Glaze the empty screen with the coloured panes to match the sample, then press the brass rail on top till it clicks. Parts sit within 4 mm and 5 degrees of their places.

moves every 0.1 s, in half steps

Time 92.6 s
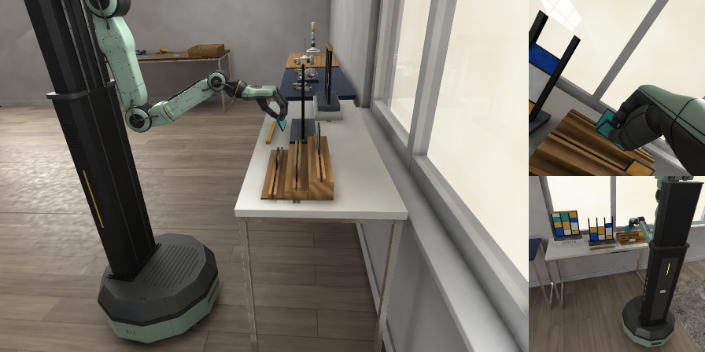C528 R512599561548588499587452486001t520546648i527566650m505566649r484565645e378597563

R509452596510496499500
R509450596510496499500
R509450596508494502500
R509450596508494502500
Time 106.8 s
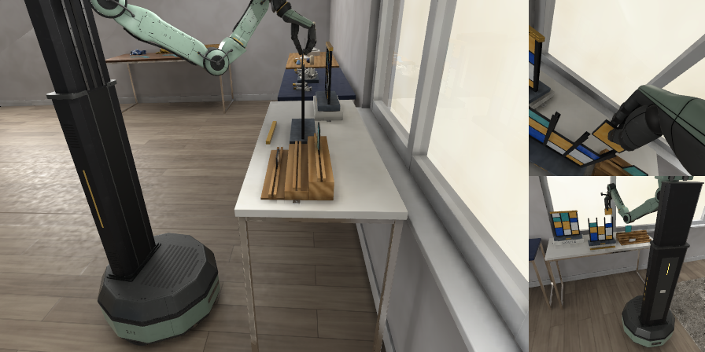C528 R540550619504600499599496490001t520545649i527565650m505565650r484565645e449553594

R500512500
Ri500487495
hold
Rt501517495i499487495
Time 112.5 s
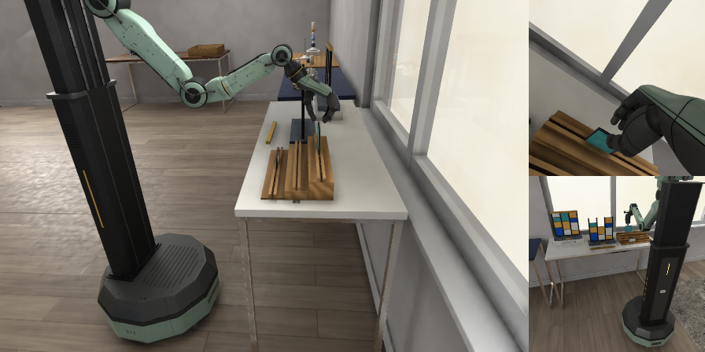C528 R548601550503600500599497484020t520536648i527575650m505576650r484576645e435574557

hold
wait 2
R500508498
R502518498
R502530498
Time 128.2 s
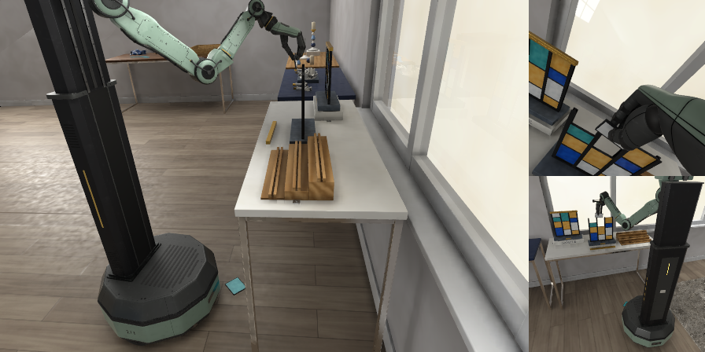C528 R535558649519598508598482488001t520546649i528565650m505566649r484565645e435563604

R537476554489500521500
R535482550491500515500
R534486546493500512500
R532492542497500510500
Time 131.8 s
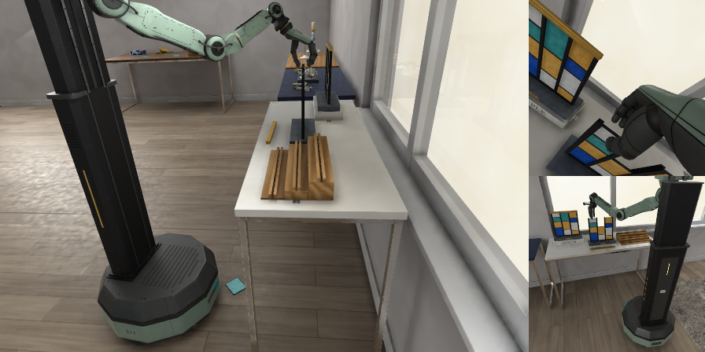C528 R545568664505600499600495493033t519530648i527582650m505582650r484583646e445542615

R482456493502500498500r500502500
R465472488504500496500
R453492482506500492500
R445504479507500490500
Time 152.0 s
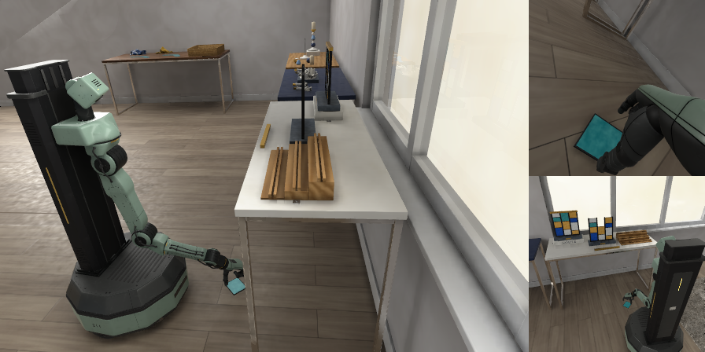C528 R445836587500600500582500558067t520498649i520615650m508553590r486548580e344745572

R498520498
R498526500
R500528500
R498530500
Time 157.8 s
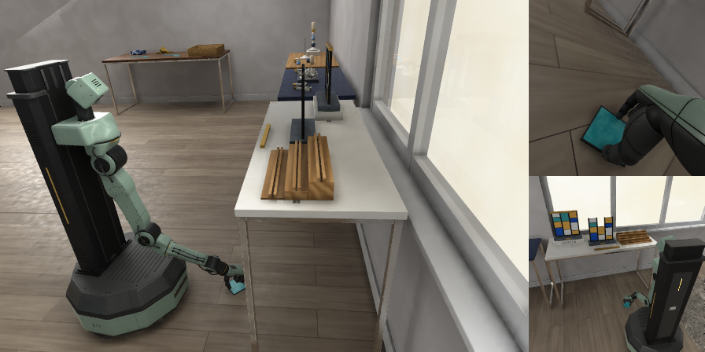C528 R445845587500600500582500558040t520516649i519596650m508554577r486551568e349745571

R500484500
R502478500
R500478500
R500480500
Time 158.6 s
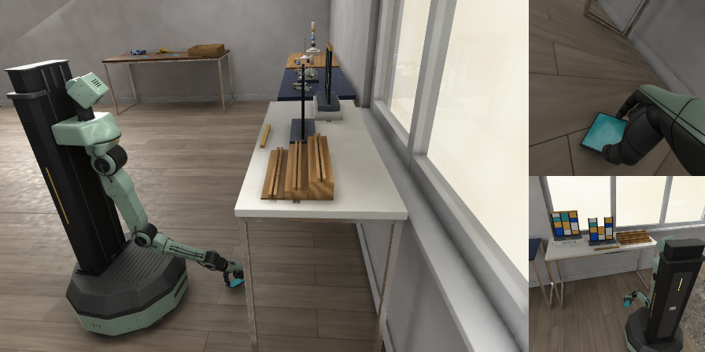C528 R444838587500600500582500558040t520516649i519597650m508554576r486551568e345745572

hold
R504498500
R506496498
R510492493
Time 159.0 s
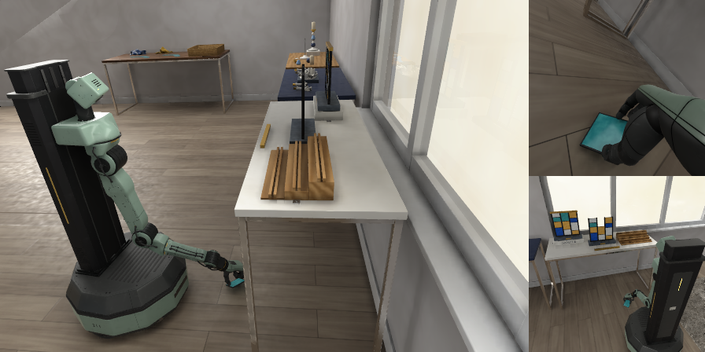C528 R445838587500600500582500558040t520516649i519597650m508554576r486551568e345745572

R515488489500502500500
R523484487500506500500
R527482483500510500500t500512498i501488498m500501499r500500499
R531482480500512500500t500510499i501490498
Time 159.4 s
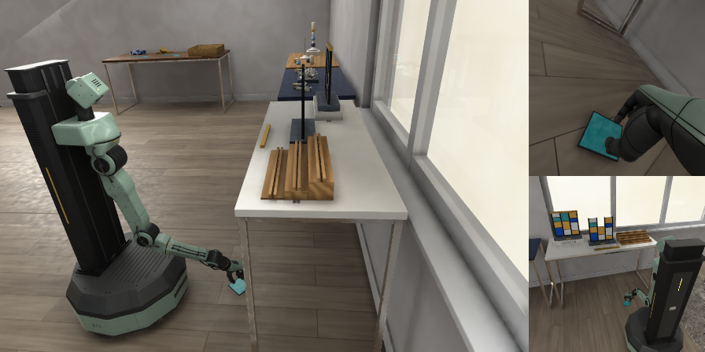C528 R450835584500600500584500554016t521532647i521580648m508554576r486551568e348745571

R527486483500512500500t499494502i499504501m500499513r501497512
R516494491t499493503i499505503
Rt499498502i499502502
Rt500505500
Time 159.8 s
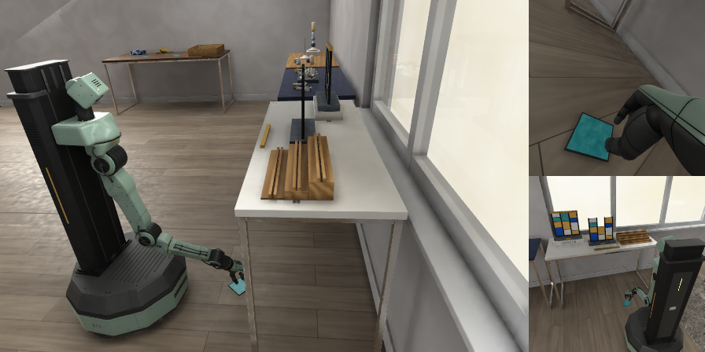C528 R453833581500600500587500550019t519529649i520582650m508553588r487548579e350744571

R500500500t500507500i501494500
Rt500506500
Ri501495500
Rt500504500i500495500
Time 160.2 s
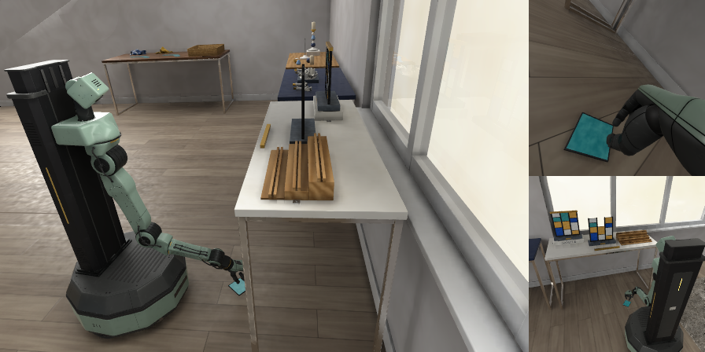C528 R453833581500600500587500550007t520538649i521575650m508553589r487548580e350744571

Rt500504500i500495500
Rt500505500i501495500
Rt500505500i501494500
Rt500505500i501495500
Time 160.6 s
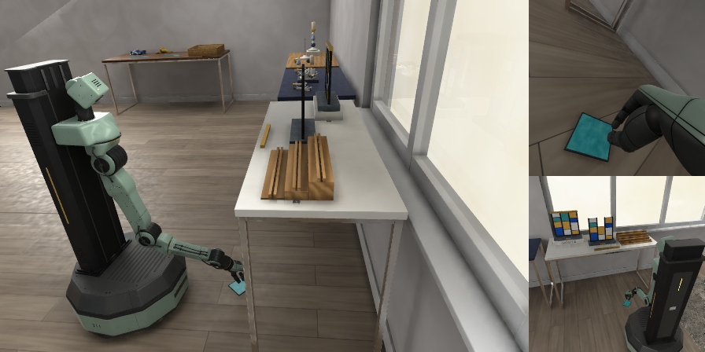C528 R453833581500600500587500550000t520543649i522568651m508553589r487548580e350744571

Rt500502500i500496500
R500498500500498500500t500495500i499506500
R502498498500496500500t500491500i499510500
R504496496500492500500t499489500i498513500
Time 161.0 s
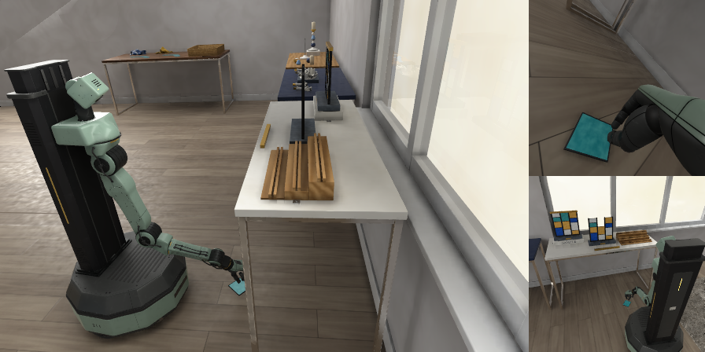C528 R454833581500600500586500551000t520542649i522569650m508553589r487548580e351744570

R504496496500490500500t500489500i499512500
R506494496500490500500t500489500i499511500
R508494494500490500500t500489500i499511500
R506494494500490500500t500489500i499511500
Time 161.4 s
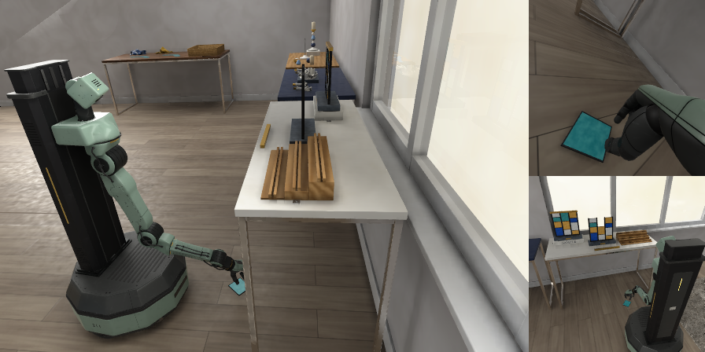C528 R455832581500600500582500557021t519528649i520584651m508553589r487548580e353743569

R504496496500490500500t500489500i499511500
R504494496500490500500t500489500i500510500
R506494496500490500500t500489500i500510500
R506496496500490500500t500489500i500510500
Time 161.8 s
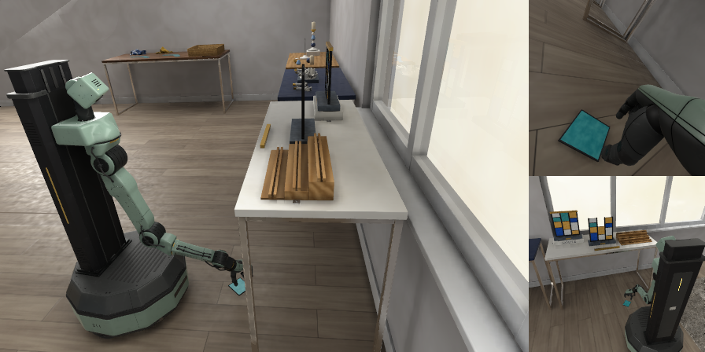C528 R456830579500600500577500564045t519513649i519600651m508553589r487548580e356743569

R504498496500492500500t500489500i500511500
R502498498t500489499i500511499
Rt500491499i500508499
Rt500495500
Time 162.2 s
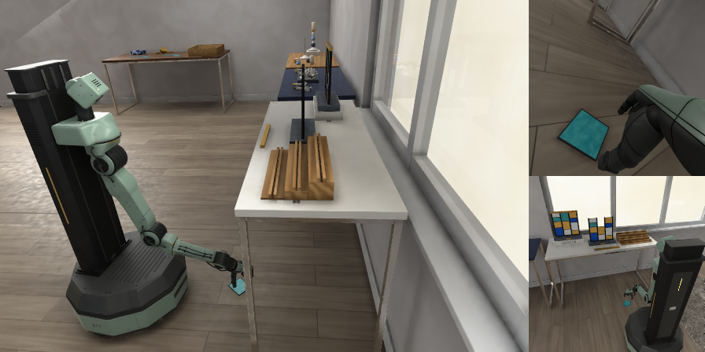C528 R456830579500600500575500566063t519500649i519612650m508553589r487548580e358742568

hold
hold
R500506500
R500520500e502518500
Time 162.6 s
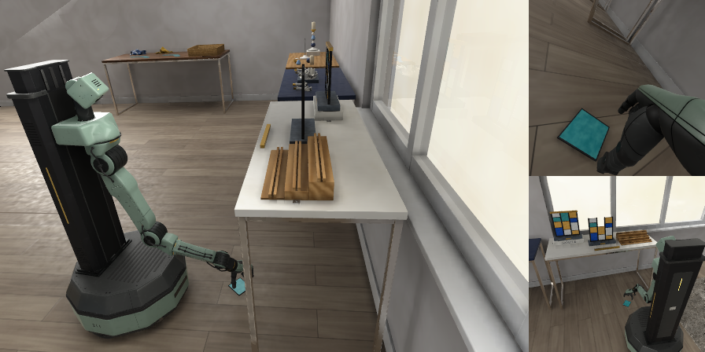C528 R456831579500600500575500566068t519497649i519615650m508553589r487548580e358742568

R500534500e500536500
R498544500e500544500
R500544500e502540500
R500538500e500540500
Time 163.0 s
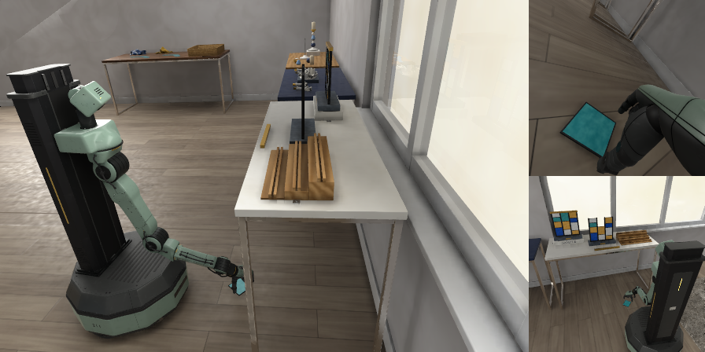C528 R456841579500600500575500566068t519497649i519615650m508553589r487548580e358750568

R500524500e496536500
hold
hold
hold
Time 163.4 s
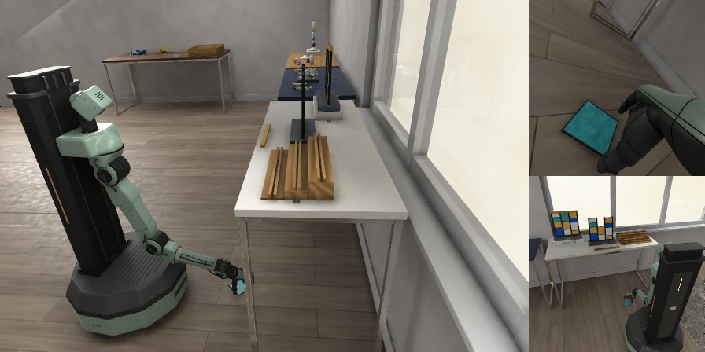C528 R456842579500600500575500566068t519497649i519615650m508553589r487548580e357755568

hold
hold
R500510500
R500518500
R500522500498498502500
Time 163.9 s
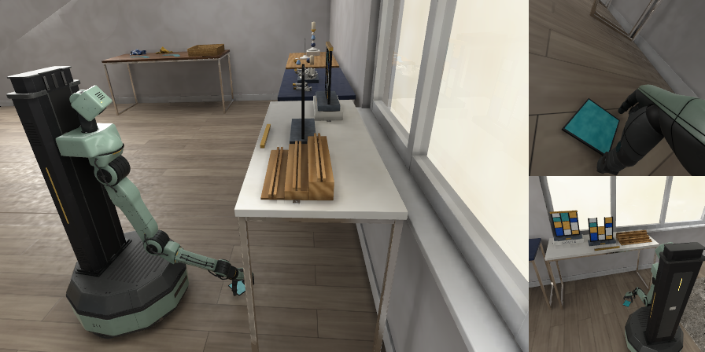C528 R456844579500600500575500566068t519497649i519615650m508553589r487548580e359754568

R500518500
R500510500500500500500
hold
hold
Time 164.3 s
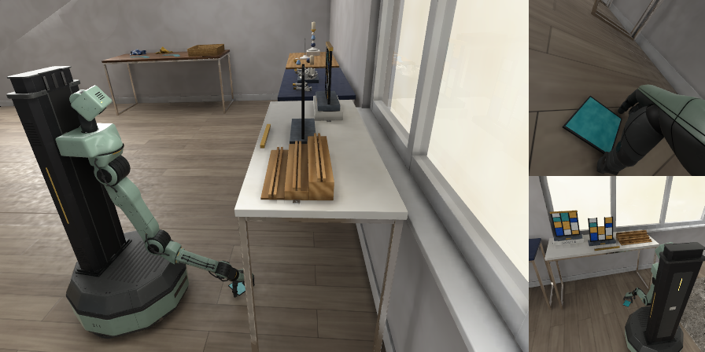C528 R456847579500600500574500567067t519498649i519614650m508553589r487548580e360754568

Rt500501500i500498500
Rt500504500i500494500
Rt500505500
Rt500505500i500493500
R498504500t500505500i500493500
Rt500505500i500493500
Rt500506500i500492501
Rt500506500i500492501
Rt500502500
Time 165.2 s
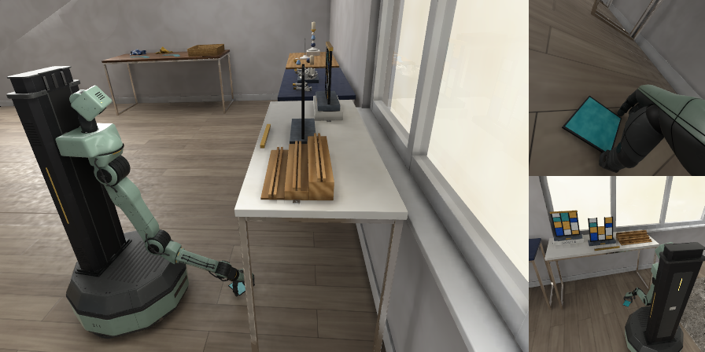C528 R457846579500600500574500567056t519505648i519607650m508553589r487548580e360754568

hold
Rt500502500i500499500
Rt501508500i501493500m500499499r500500499
Rm500499497r500500497
Rt500508501i501491501m500500496
Rt500508501i501491501r500500497
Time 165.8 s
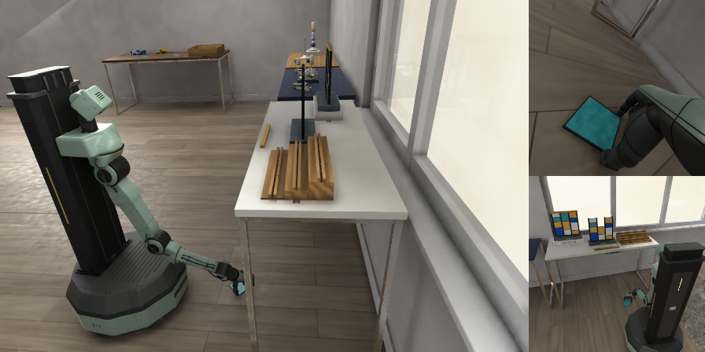C528 R457846579500600500574500567053t519507648i519606650m508552586r487548577e360754568

Rm500500497r499501497
hold
hold
R496502500
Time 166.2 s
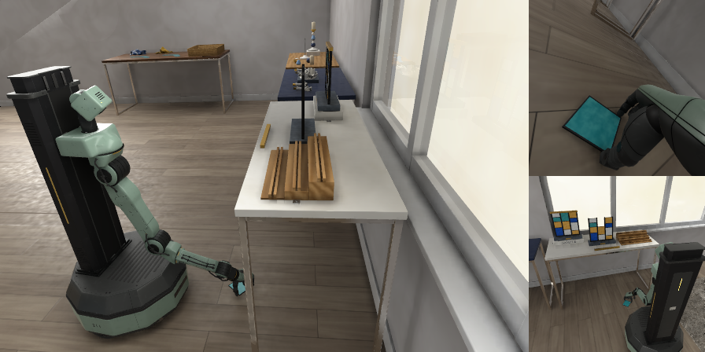C528 R457846579500600500574500567052t519507649i519605650m508552583r486549574e360754568

R496500500
R498500500
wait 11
R500500500
R500498500
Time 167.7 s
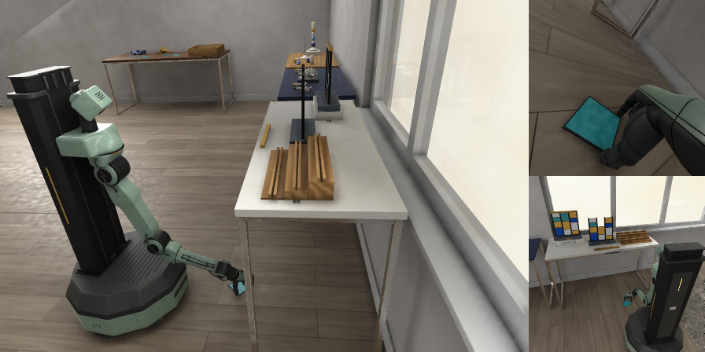C528 R456846579500600500574500567051t519508649i519605650m508552583r486549574e360754568

hold
Rt501506500
Rt500506500
Rt500506500i500493500m500500499r500500499
Rt501507500i501492500m500500498r500500498
Rt501509499i501490499m500501498
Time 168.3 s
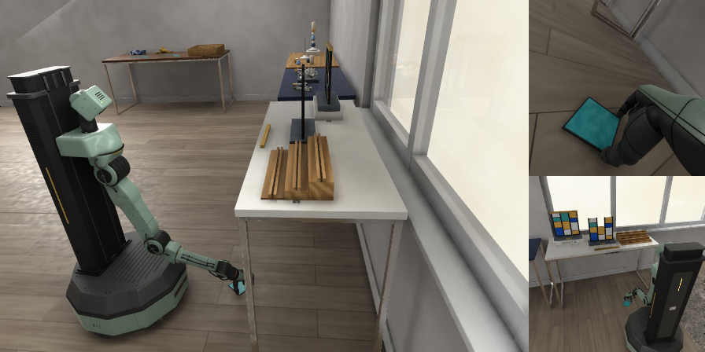C528 R457845579500600500574500567044t519513649i520599650m508552582r486549573e360754568

Rt501510499i501489499m500501498r500501498
Rt500511499i501488499m500501498r500501498
Rt500512499i501487499m500500497r500501498
R498500498t501513499i501486499r500501498
R498496498t501514498i501485498m500500498r500501498
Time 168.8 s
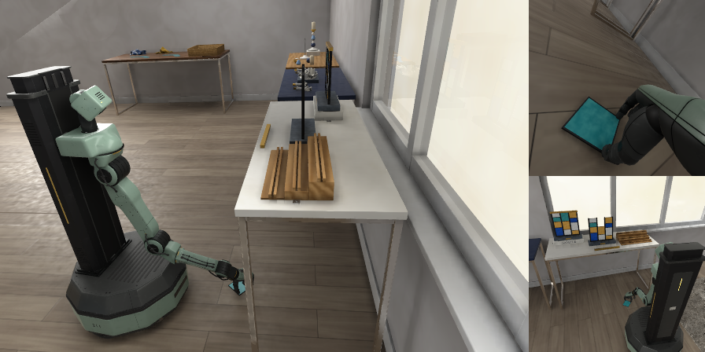C528 R456845579500600500574500567040t520516649i520597650m508553578r486551570e359754568

R498490502496500496500m500501498
R498486504492500494500r500500498
R498486504490500493500
R500484506487500489500
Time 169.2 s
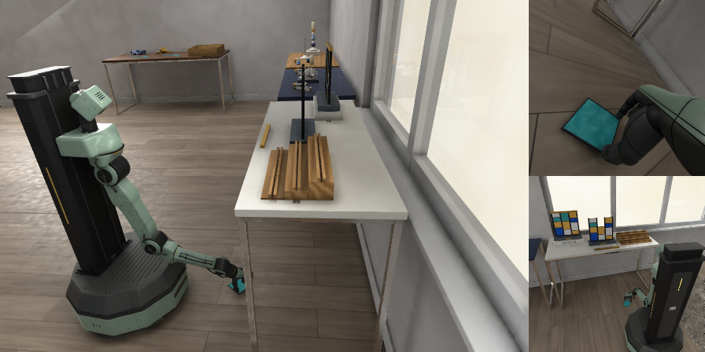C528 R456843579504600495574501567041t520515649i520596650m508554577r486551568e355755569

R502484508487502487500
R506482508485502485500
R511484509483502485500
R513486509481504485500
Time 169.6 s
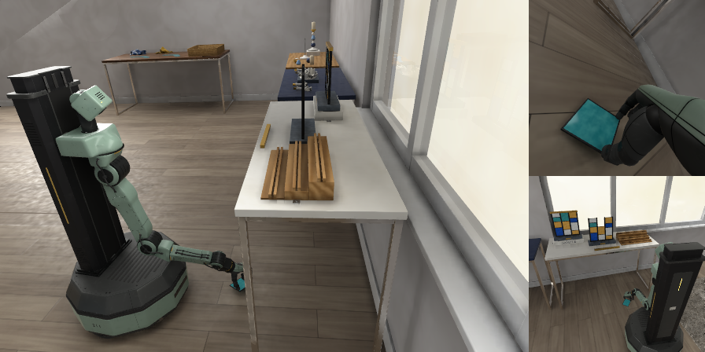C528 R458839580514598483575500566041t520515649i520596650m508554577r486551567e348757572

R519486511481504485500
R519486513483504485500
R521486513483504487500
R523488511481504487500
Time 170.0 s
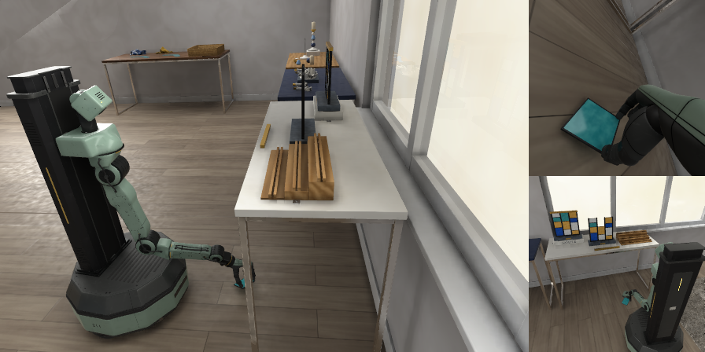C528 R462836582523592470578501563041t520515649i520596650m508554577r486551567e345758574

R527488513481506485500
R525488515483506485500
R527488515483504485500
R527490515481504487500
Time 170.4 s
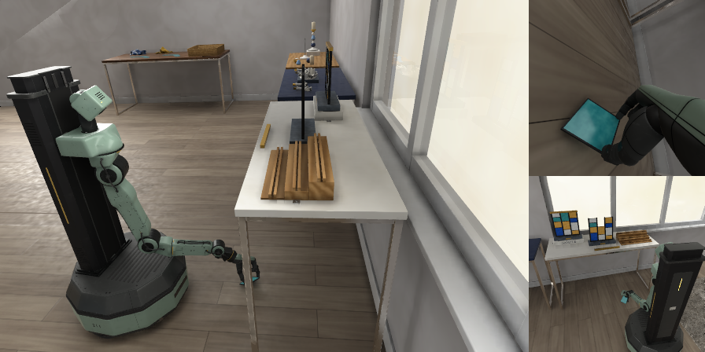C528 R468833584532584457580500560041t520515649i520596650m508554577r486551567e347757576

R527492517481506487500
R527492517481506487500
R527492517481504487500
R525492517481504487500
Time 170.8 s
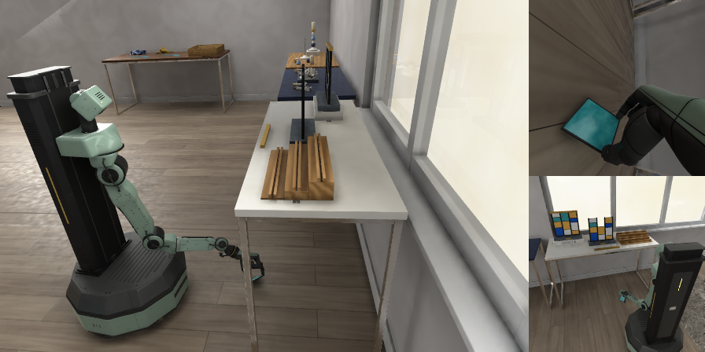C528 R475831588537574444582501557041t520515649i520596650m508554577r486551567e352756579

R523492519481504487500
R519494519481504487500
R517494519481504487500
R513494519481504489500
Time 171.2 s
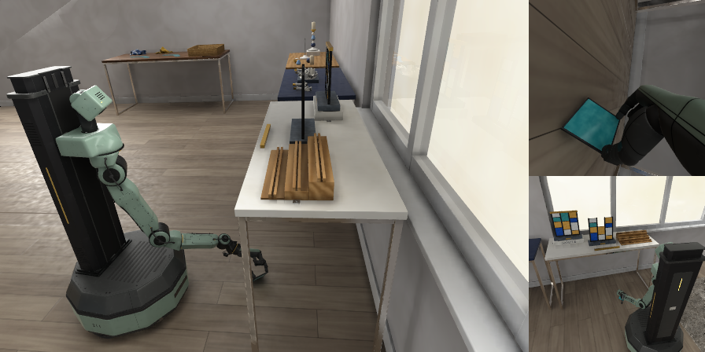C528 R479829591542562433584500554041t520515649i520596650m508554577r486551567e358754584

R507496518481504489500
R503496516483502491500
R499498514488500493500
R497498512492500494500
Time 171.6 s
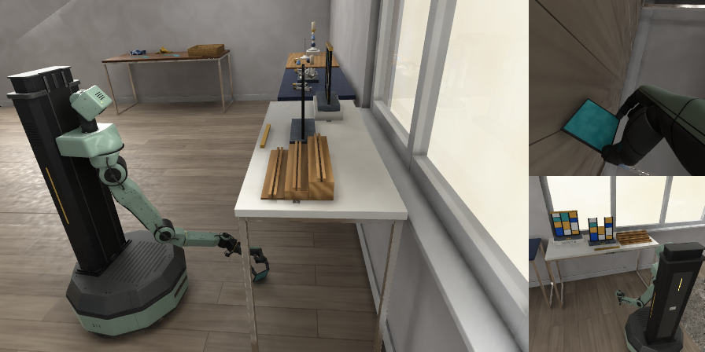C528 R480828595545550426585501552041t520515649i520596650m508554577r486551567e362752588

R494498508494500496500
R496500504496500498500
hold
hold
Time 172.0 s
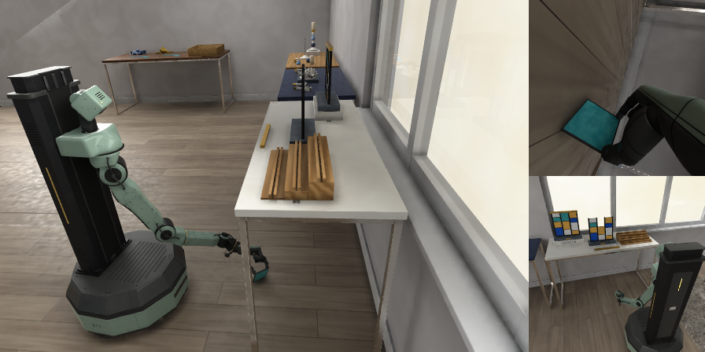C528 R480828596546547424585501552041t520515649i519596650m508554577r486551567e362752590

hold
hold
R498500502
R498498504498500498500
R496498508
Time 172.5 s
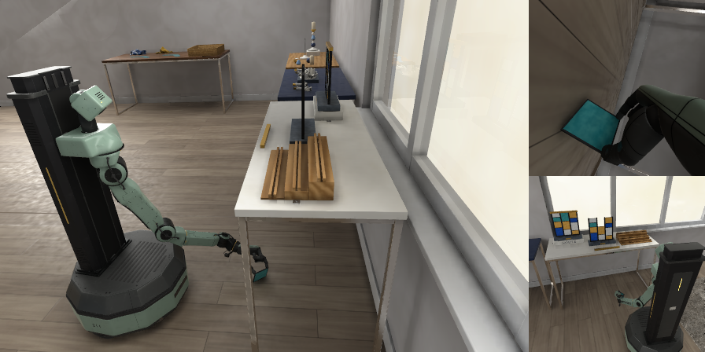C528 R479827596546546424585500552041t520515649i519596650m508554577r486551567e362752590

R495498510496500498500
R495498510496500498500
R495498510496500498500
R493498510496500496500
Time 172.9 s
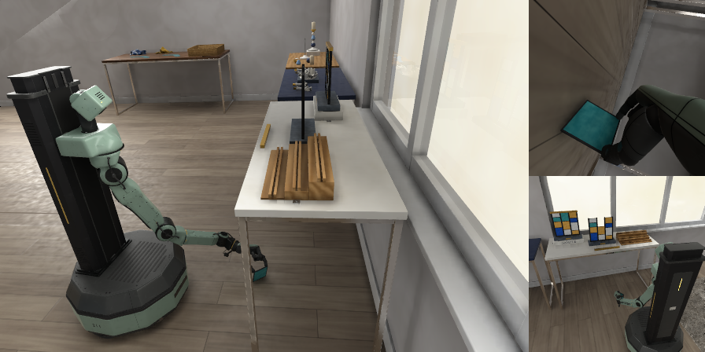C528 R478827598547543423585501552041t520515649i519596650m508554577r486551567e362752591

R493498510494500496500
R495500512
R495500512496500498500
R493500510496500498500
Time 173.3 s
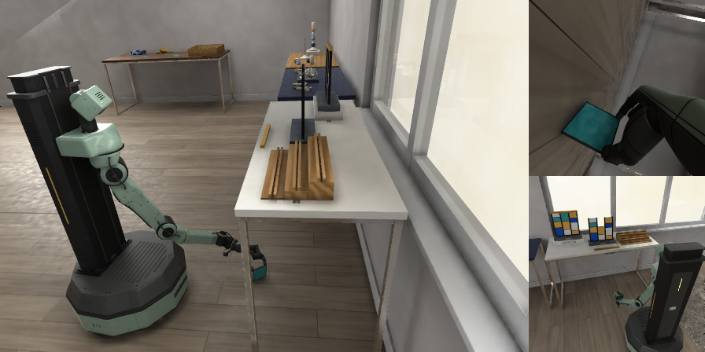C528 R476827601548539421585501552041t520515649i520596650m508554577r486551567e363751593

R493502510496500498500
R494502508496500498500
R496502506496500498500
R496502506
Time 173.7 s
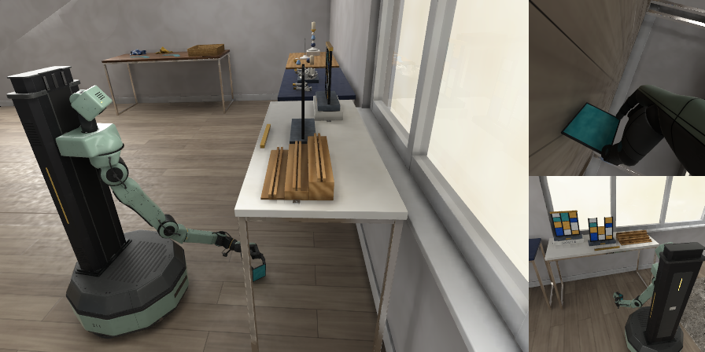C528 R475827603549536420585501552041t520515649i519596650m508554577r486551567e364750595

hold
R498500502
hold
hold
hold
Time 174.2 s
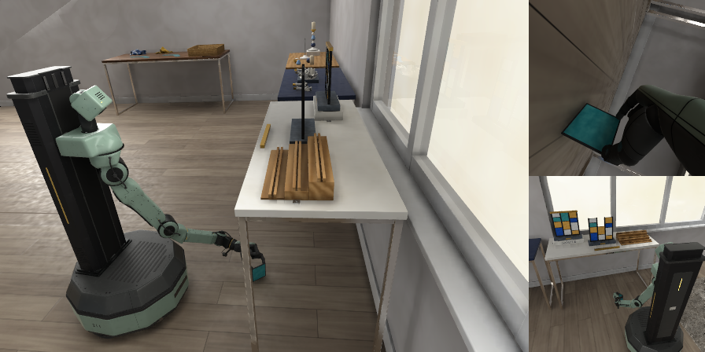C528 R475827603549536420585501552041t520515649i519596650m508554577r486551567e364750595

R500502500
R500504500
hold
R500502500500500500500
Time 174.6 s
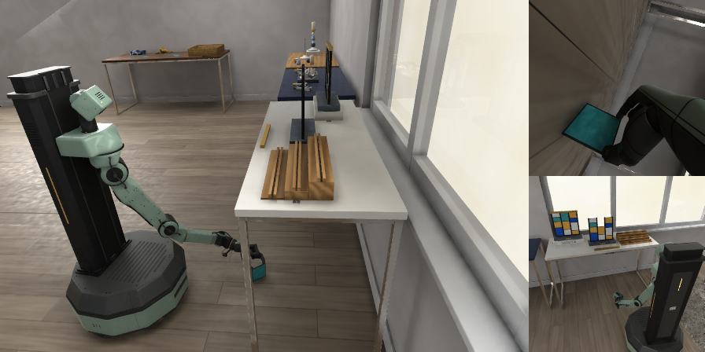C528 R475827603549536420585501552041t519515649i519596650m508554577r486551567e364750596

hold
R500502502498500500500
R500502502498500498500
R498502502498500498500
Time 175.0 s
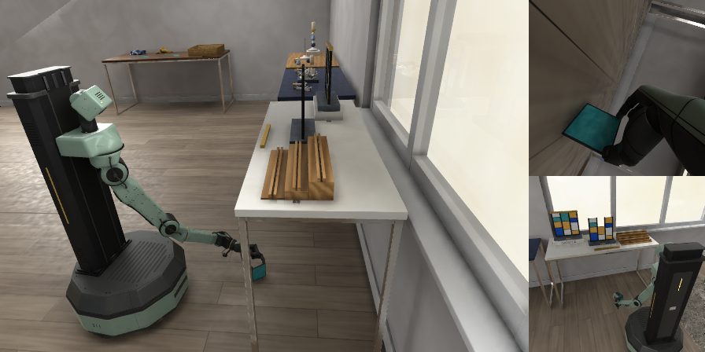C528 R475827603549534420585501552041t519515648i519596650m508554577r486551567e365749596

R498502504
R498502504498500498500
R498502502498500498500
R498500502498500498500
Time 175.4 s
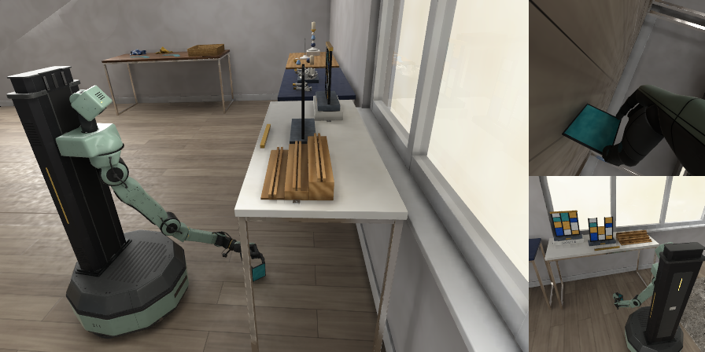C528 R474828604549532419585501552041t518515648i519596650m508554577r486551567e366748598

R498500502
R498502502498500498500
R498502502
R498502502498500500500
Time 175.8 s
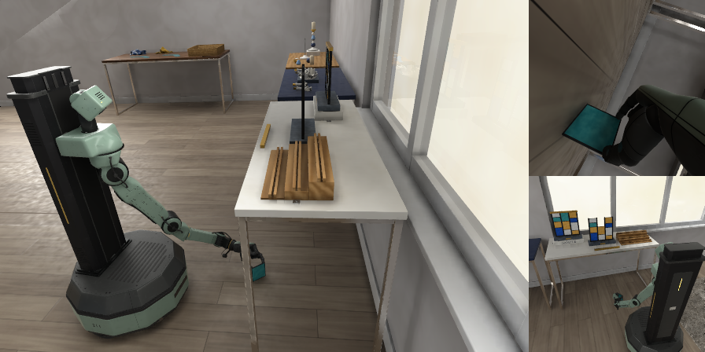C528 R474828605550531419585500552041t518515648i520596650m508554577r486551567e367748599

R498502502498500500500
hold
hold
R500500500
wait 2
Rt502513499i502489499r500500501
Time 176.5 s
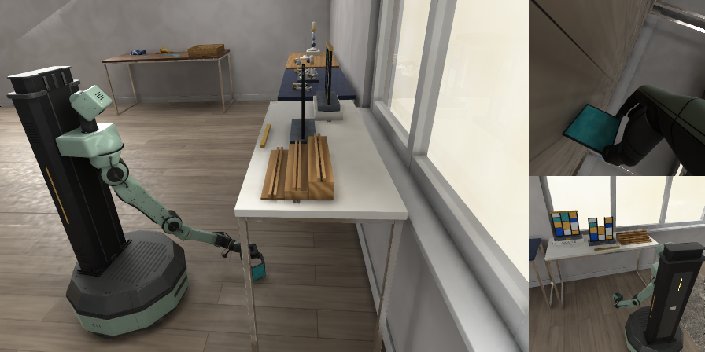C528 R474828605550530419585501552041t518515648i519596650m508554577r486551567e368747600

Rt501501501i500501501m500498505r500498505
Rt501487501i500514501m500498509r500500508
Rt501482500i500519500m499501509r500498510
Rt500484499m499500508
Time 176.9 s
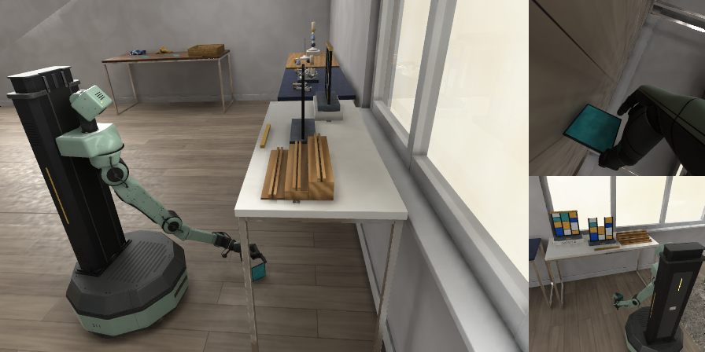C528 R474828605550530419585501552062t520501649i520612651m508553586r486549577e368747600

Rt500493499m500500505
hold
hold
hold
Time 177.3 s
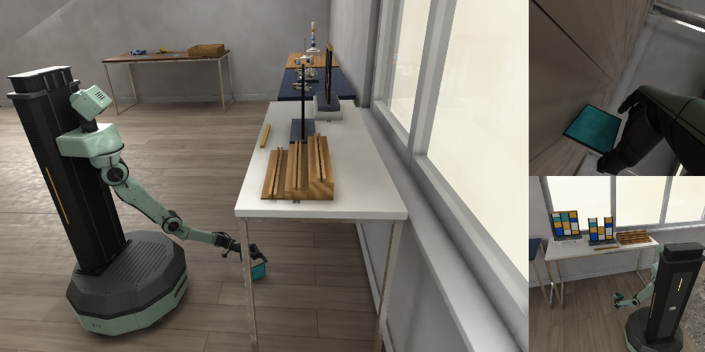C528 R474828605550530419585501552067t520497649i520615650m508553590r486548579e368747600

hold
hold
R496494506
R495484512502502498500
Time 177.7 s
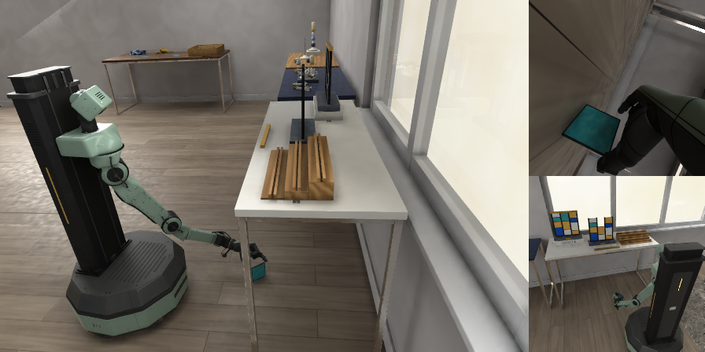C528 R474827605550530419585501552067t520497649i520615650m508553590r486548579e367748599

R493472514506508498500
R491460515510512497500
R493456512512512495500
R496458508512512495500
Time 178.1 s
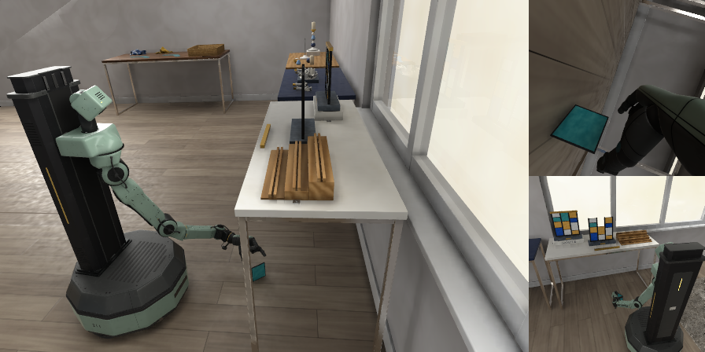C528 R472819609544536417589494545067t520497649i520615650m508553590r486548579e362750598

R498462506512512495500
R498468504510512497500
R498478502508510498500
R500486502
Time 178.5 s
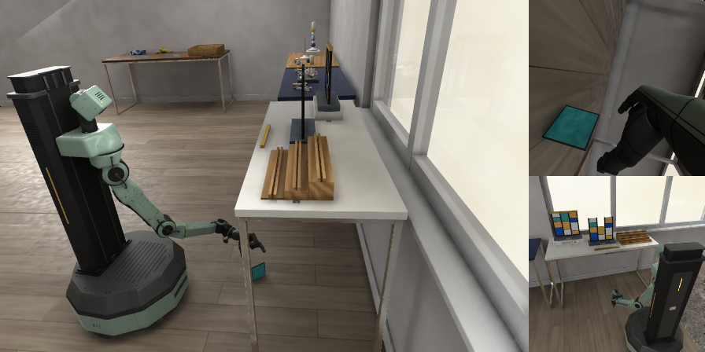C528 R471813609538541417592490537067t520497649i520615650m508553590r486548579e360751597

hold
R500498500
hold
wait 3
Rt500499500i501502500m500500505r500500502
